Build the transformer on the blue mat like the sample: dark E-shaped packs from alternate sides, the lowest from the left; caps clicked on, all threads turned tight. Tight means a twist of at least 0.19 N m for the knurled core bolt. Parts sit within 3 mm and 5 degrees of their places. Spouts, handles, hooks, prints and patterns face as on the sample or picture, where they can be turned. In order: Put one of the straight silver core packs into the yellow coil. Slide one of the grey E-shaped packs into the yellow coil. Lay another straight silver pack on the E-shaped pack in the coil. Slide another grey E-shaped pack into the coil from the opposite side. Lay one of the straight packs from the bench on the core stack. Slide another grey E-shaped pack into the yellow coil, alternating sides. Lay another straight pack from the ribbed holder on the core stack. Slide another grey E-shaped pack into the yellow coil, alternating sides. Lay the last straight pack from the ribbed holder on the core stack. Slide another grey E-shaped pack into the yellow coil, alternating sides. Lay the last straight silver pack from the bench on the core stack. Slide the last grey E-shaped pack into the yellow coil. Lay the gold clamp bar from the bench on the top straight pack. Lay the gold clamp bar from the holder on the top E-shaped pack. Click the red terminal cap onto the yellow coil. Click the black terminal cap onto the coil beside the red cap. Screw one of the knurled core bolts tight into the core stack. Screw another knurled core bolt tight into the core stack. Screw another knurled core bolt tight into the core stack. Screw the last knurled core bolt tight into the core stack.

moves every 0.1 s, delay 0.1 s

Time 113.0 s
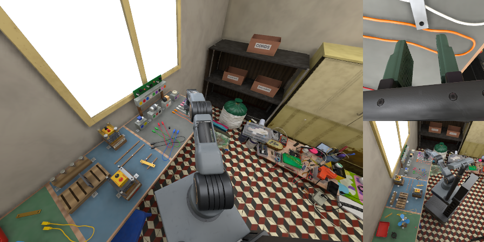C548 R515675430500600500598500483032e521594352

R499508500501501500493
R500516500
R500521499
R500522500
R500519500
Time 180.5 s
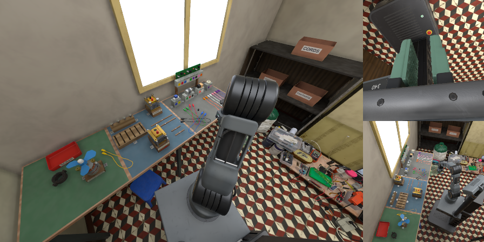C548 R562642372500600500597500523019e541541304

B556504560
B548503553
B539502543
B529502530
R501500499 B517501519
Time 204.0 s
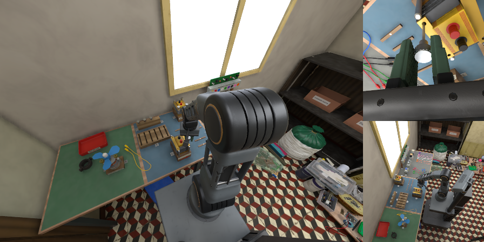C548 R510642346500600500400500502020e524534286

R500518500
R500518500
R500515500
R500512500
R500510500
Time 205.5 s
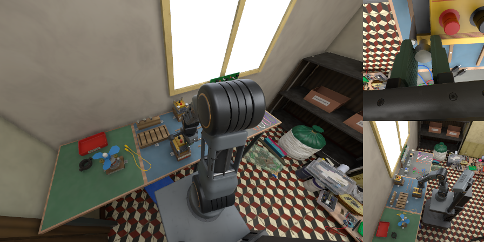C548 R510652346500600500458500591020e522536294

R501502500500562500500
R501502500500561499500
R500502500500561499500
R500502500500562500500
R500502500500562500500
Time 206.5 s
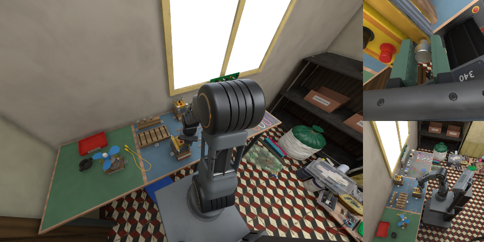C548 R510652346500600500597500477020e522536294

R500501500500561500500
R500501500500562500500
R500501500500562499500
R500501500500561499500
R500501500500561499500
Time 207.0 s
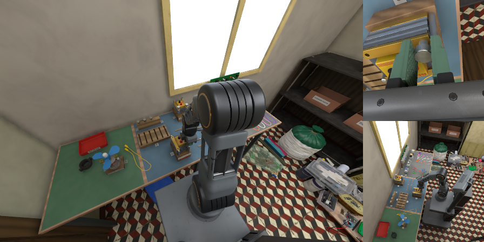C548 R510652346500600500523500403020e522536294

R500501500500562500500
R500501500500562500500
R500501500500561499500
R500501500500557499500
R500501500500537499500
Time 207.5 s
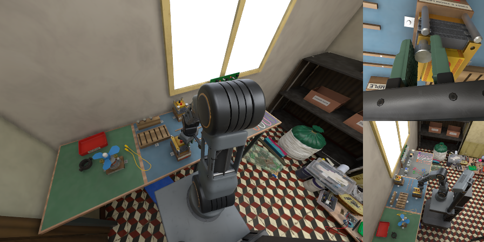C548 R510652346500600500423500436020e522536294

hold
hold
hold
R500501500500500500510
R500501500500495500506
R500501500500474500500
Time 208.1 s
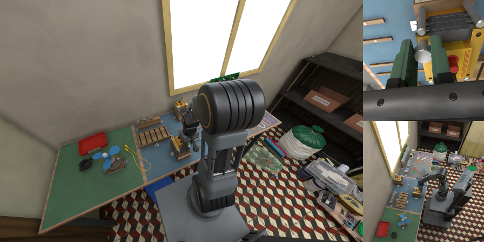C548 R510652346500600500411500454020e522536294

R500501500500452500500
R500501500500441500500
R500500500500440500500
R500500500500440501500
R500500500500439501500
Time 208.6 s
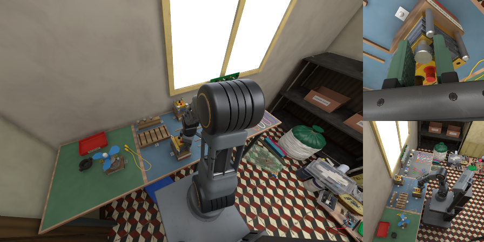C548 R510652346500600501482501402026e522536294

R500500500500439500500
R500500500500439500500
R500500500499439500500
R500500500499440500500
R500500500500440501500
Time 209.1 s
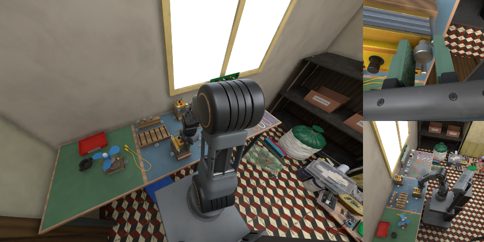C548 R510652346500600500581500441026e522536294

R500500500500439501500
R500500500500439500500
R500500500500439500500
R500500500500440500500
R500500500500440500500
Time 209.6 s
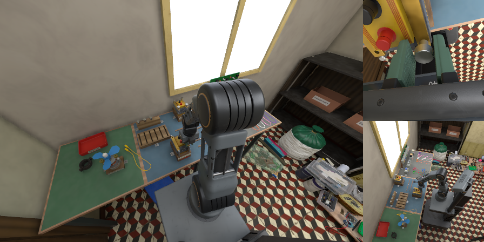C548 R510652346500600500589500546026e522536295

R500500500499439500500
R500500500499439500500
R500500501500440501500
R500500500500440501500
R500500500500439500500
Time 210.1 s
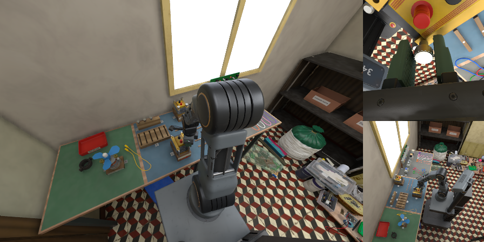C548 R510652346500600500498500600026e522536295

R500500500500439500500
R500500500500439500500
R501500500500440501500
R500500500500440501500
R500500500500444500500
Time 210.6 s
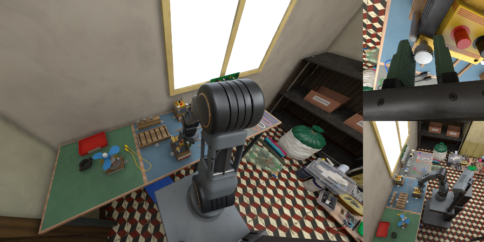C548 R510652346500600500410500543026e522536295

R500500500500464500500
R500500500500486500500
hold
hold
R500500500500501500492
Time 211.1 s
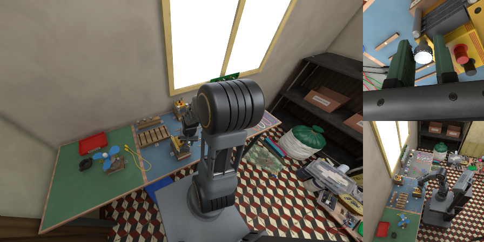C548 R510652346501600501400501500026e522536294

R500500500500506500500
R500499500500526500500
R500499500500548500500
R500500500500559500500
R500500500500560499500
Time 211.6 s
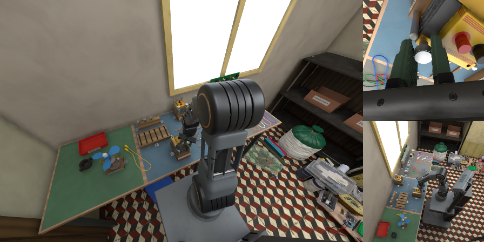C548 R510652346500600500411500546020e522536294

R500500500500560499500
R500500500500561500500
R500500500500561500500
R500500500500561499500
R500500500500561499500
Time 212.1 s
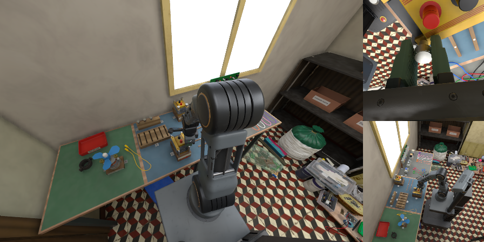C548 R510652346500600500502500600020e522536295

R500500500500560500500
R500500500500560500500
R500500500500561500500
R500500500500561499500
R500500500500561499500
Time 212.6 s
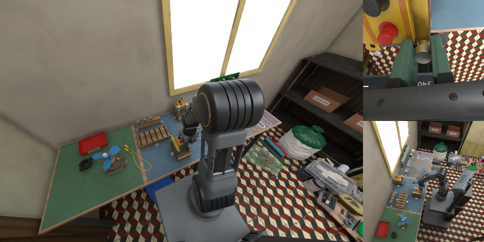C548 R510652346500600499595500532020e522536295

R500500499500560500500
R500500499501560500500
R500500500500561499500
R500500500500561499500
R500500500500561500500
